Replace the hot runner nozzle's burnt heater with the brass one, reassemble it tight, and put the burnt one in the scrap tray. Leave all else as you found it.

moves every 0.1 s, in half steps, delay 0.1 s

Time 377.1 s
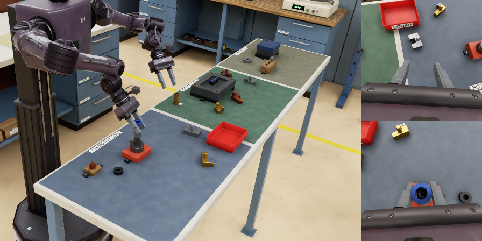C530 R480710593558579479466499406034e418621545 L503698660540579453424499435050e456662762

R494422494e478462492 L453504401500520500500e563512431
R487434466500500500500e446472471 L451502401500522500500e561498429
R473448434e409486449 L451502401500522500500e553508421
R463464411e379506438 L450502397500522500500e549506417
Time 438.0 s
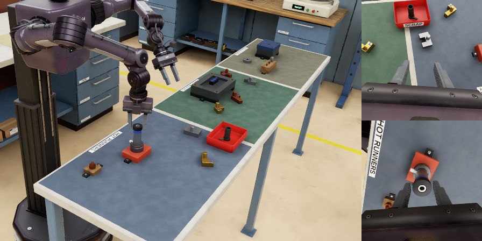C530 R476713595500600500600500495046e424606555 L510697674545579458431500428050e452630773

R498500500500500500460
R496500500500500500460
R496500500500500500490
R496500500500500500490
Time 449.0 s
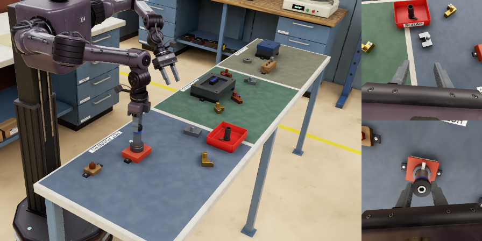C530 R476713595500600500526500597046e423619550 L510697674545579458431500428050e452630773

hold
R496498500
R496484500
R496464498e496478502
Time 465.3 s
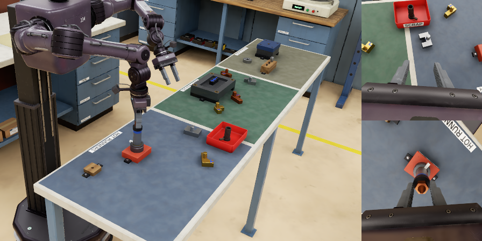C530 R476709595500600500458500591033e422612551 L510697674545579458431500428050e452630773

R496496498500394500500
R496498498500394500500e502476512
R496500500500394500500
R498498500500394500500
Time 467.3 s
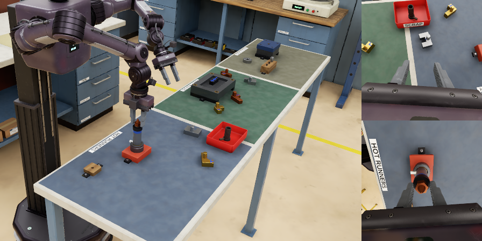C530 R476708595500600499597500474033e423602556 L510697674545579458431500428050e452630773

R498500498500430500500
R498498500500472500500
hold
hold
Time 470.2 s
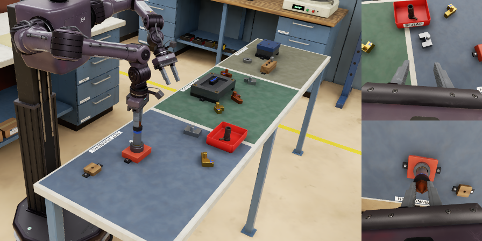C530 R476708595500600501480500402022e422614550 L510697674545579458431500428050e452630773

hold
hold
R498500498500540500500e502496502
R498500498500582500500
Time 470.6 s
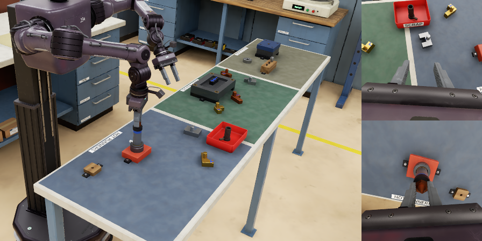C530 R476708595500600501469501405022e422614550 L510697674545579458431500428050e452630773

R498500498500598500500e502498502
R498500498500600500500e502494504
R498500498500600500500
R498500498500600500500e502498502
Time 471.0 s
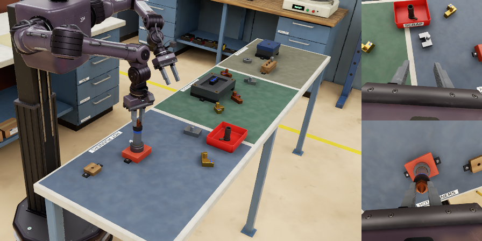C530 R476708595500600501412500452022e422614550 L510697674545579458431500428050e452630773

R498500498500598500500
R498500498500598500500e502500502
R498500498500600500500e502494504
R498500498500600500500
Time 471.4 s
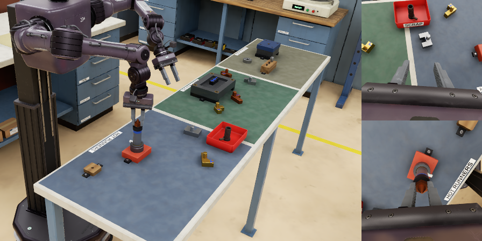C530 R476709595501600500403500525022e422613551 L510697674545579458431500428050e452630773

R498500498500600500500e502500502
R498500498500600500500e504494506
R496500498500598500500
R496500498500598500500e504498504
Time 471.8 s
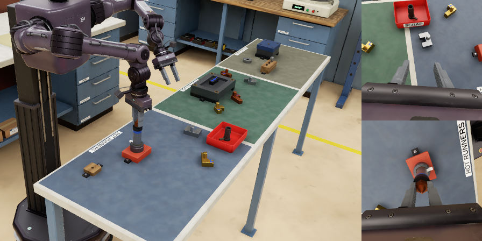C530 R476709595501600500446501584022e422614550 L510697674545579458431500428050e452630773

R496500498500600500500
R496500498500600500500e504510500
R496500498500598500500
R496500498500592500500
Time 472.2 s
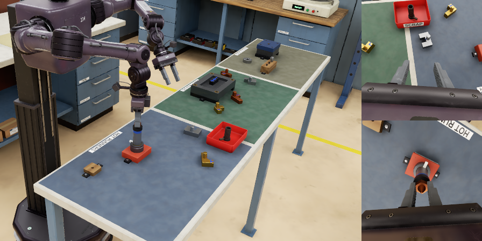C530 R476709595500600499518501598022e422615550 L510697674545579458431500428050e452630773

R496500498500558500500
R496500498500520500500
hold
hold
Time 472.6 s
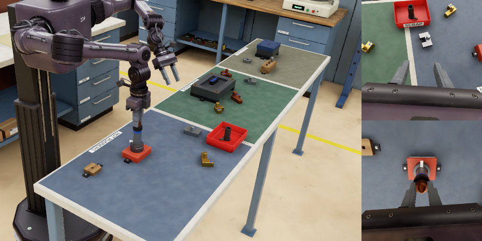C530 R476709595500600499543500590022e422617549 L510697674545579458431500428050e452630773

R496500498500500500511
hold
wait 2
R498498500
hold
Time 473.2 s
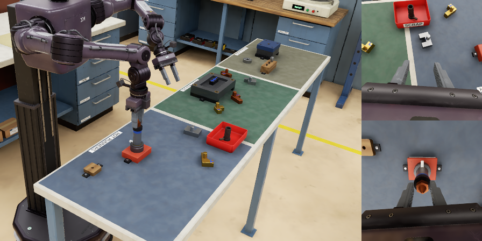C530 R476709594500600499543501590033e422617549 L510697674545579458431501428050e452630773

R498498500500476500500e504492506
R498498500500432500500
R498498500500404500500e502480508
R496500500500396500500
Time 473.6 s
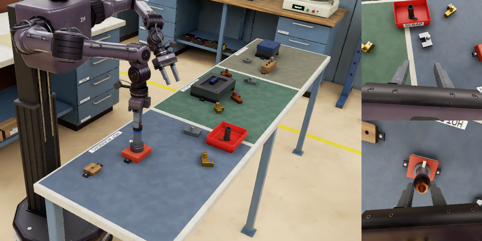C530 R476709595500600499501501600033e422614551 L510697674545579458431500428050e452630773

R498498500500394500500e502480508
R498498498500394500500
R498500498500394500500e502476510
R496500500500394500500
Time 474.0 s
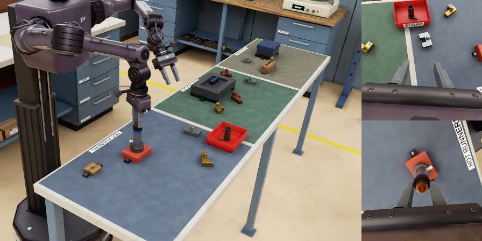C530 R476709595500600500429500570033e423610552 L510697674545579458431500428050e452630773

R496498500500394500500
R498498500502394500500e502478514
R498498500502394500500
R496498498500394498500
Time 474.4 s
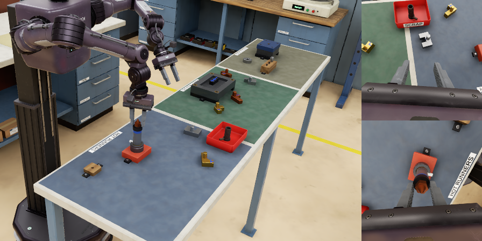C530 R476709595500600501400500497033e422605555 L510697674545579458431500428050e452630773

R496498498500394498500
R498500498500394500500e504494506
R498500500500394500500e506506502
R496500498500394500500
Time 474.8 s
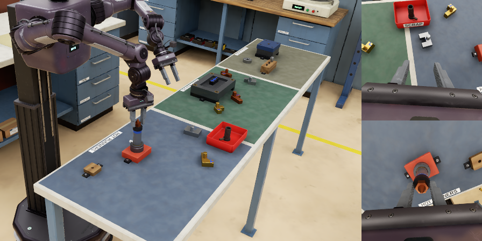C530 R476709595500600501433500426033e423603556 L510697674545579458431500428050e452630773

R498498498500394500500e502504500
R498498500500394500500
R496500500500394500500e504506500
R498498498500394498500
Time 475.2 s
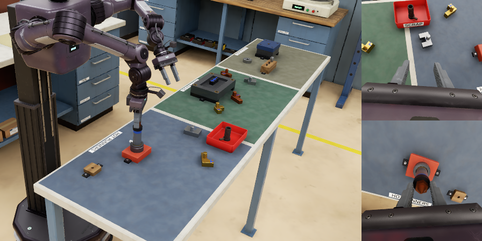C530 R476709595499600500507500400033e423603556 L510697674545579458431500428050e452630773

R496500498502396500500e502504500
R496498500500394500500
R496498498500394500500e504506500
R498498498500394500500
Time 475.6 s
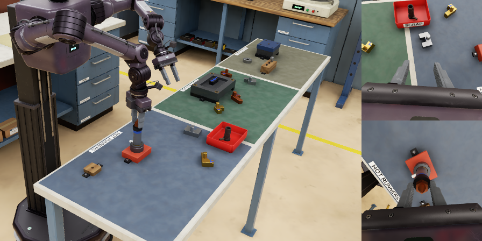C530 R476709595499600500577500436033e423602556 L510697674545579458431500428050e452630773

R498500498500394500500e504506500
R498498500500394500500
R496500500500418500500
R498498500500460500500
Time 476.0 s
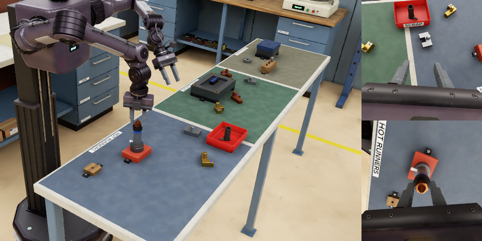C530 R476709595500600499600500504033e423601557 L510697674545579458431500428050e452630773

hold
R498498498
hold
R496500498500502500467
hold
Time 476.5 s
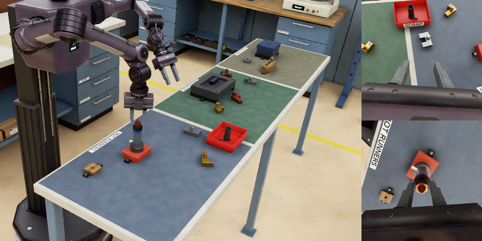C530 R476709595499600499600501508033e423601558 L510697674545579458431500428050e452630773

hold
hold
R498498498
hold
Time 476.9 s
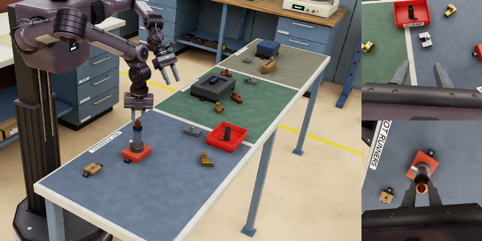C530 R476709595499600499600501508023e423601558 L510697674545579458431500428050e452630773

R496498498500522500500
R496498498500564500500
R496498498500594498500
R496498500500604498500
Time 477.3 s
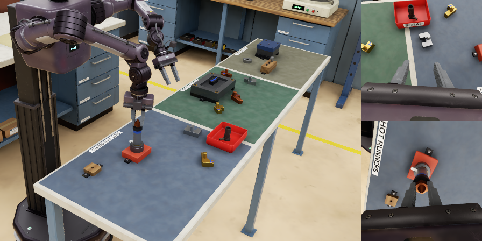C530 R476709595499600499597501476022e423604555 L510697674545579458431500428050e452630773

R496498500500604500500
R498498500500604500500
R498498500500604498500
R498498498500604498500
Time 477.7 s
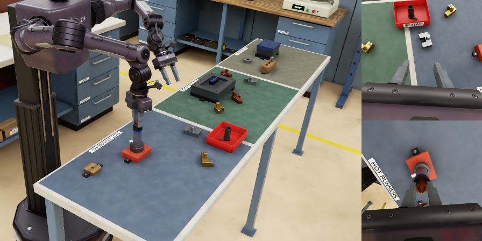C530 R476709595499600500551501414022e423610552 L510697674545579458431500428050e452630773

R498498498500604500500e500518494
R498498498500604500500
R498498498500588500500
R498498498500560500500e502504500
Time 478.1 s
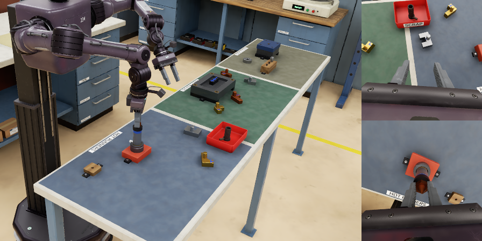C530 R476709595499600501477501403022e422615550 L510697674545579458431500428050e452630773

R498498498500542500500e504486508
R498498498500536500500
R498498498500534500500
R498498498500534500500
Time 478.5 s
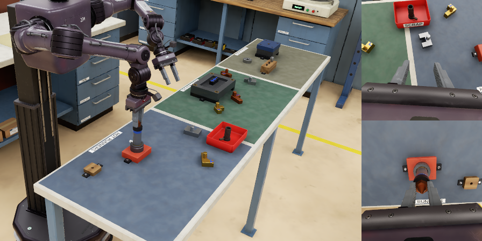C530 R476709595500600501446501416022e422614550 L510697674545579458431500428050e452630773

R498498498500534500500
R498498498500534500500
R498498498500534500500
R498498498500534500500e502492504
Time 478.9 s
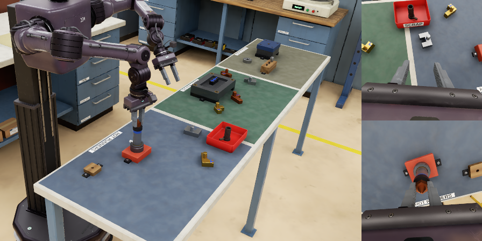C530 R476709595500600501426501432022e422616550 L510697674545579458431500428050e452630773

R498498498500534500500e504484508
R498498498500534500500
R498498498500550500500e502500502
R498498498500578500500
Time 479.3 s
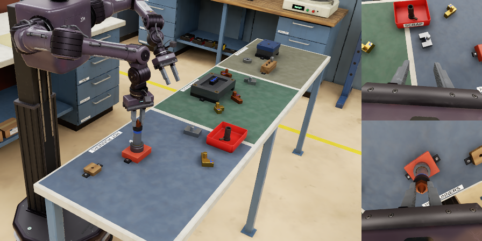C530 R476709595500600501410501455022e422614550 L510697674545579458431500428050e452630773

R498498498500596500500e504500504
R498498498500602500500
R498498498500604500500e504494506
R498498498500604500500e504494506
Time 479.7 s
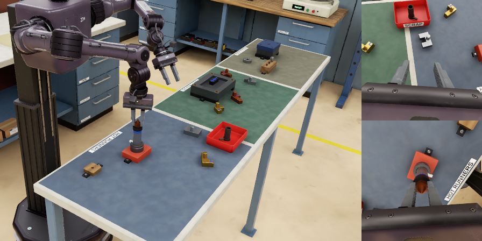C530 R476709595501600501403501526022e422614550 L510697674545579458431500428050e452630773

R498498498500604500500e504502504
R496498498500604500500e504494506
R496498498500604500500
R496498498500604500500e506498506
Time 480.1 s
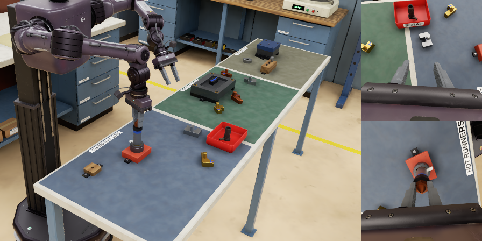C530 R476709595501600500450501587022e422614550 L510697674545579458431500428050e452630773

R496498498500604500500e506498506
R496498498500604500500
R496498498500582500500e504512500
R496498498500540500500
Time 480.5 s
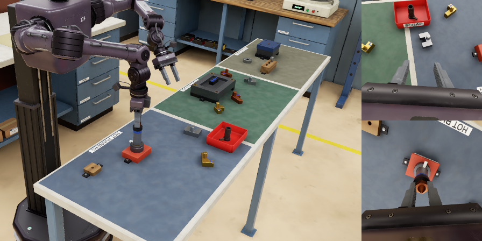C530 R476709595501600499525501597022e423615550 L510697674545579458431500428050e452630773

hold
hold
R496498498500500500511
hold
hold
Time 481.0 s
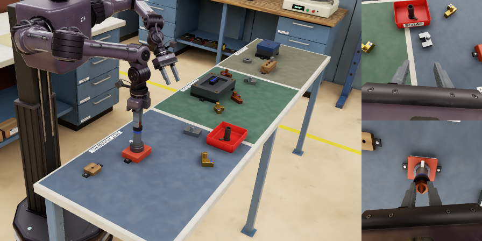C530 R476709595501600499534501594022e422615550 L510697674545579458431500428050e452630773

hold
hold
hold
R498500500500492500500
R498500500500456500500
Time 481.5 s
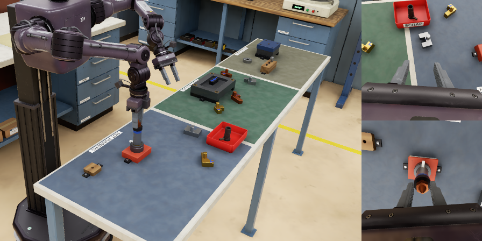C530 R476709595500600499533501594033e423615550 L510697674545579458431500428050e452630773

R498498500500418500500
R498498500500400500500e502478510
R496500500500396500500
R496498500500396500500
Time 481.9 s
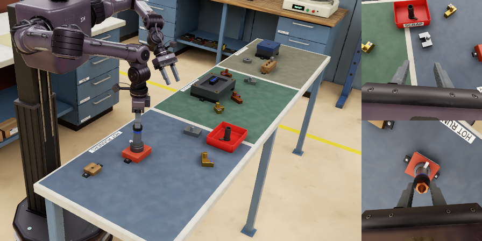C530 R476709595501600499473501596033e422611552 L510697674545579458431500428050e452630773

R496498498500396500500e504480512
R498500498500396500500
R498500500500398500500e504476514
R496498500500398500500
